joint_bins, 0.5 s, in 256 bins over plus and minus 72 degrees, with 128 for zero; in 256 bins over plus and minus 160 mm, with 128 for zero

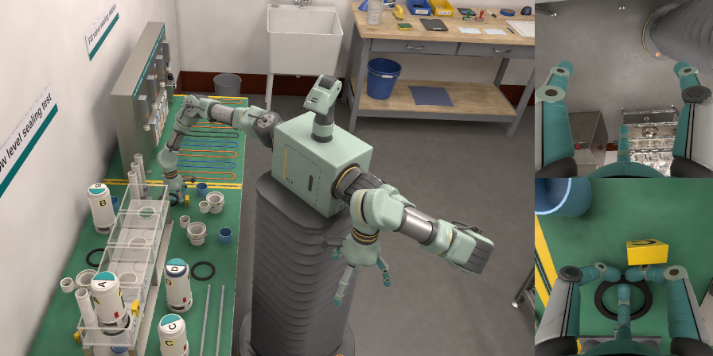R joints 61 81 -127 74 128 -40 -32, 200 -623 1, -11 9 -99, 94 34 -7, 12, tips 0 -13 132, 11 5 132, -14 8 132. L joints 152 75 -114 118 -121 150 -120, 304 399 526, 0 0 -100, -26 -97 0, 142, tips 0 82 147, 71 -41 147, -71 -41 147. Torso joints 489. Base. Camera 988 811 1447, -53 -57 -63, -76 65 5

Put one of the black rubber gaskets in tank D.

144 143 134 145 109 107 151 0 128 128 128 128 129 128 128 128 128 128 128 128 128 128 128 128 255 128 128 128 128 128 128 128 128 128 128 128 128 128
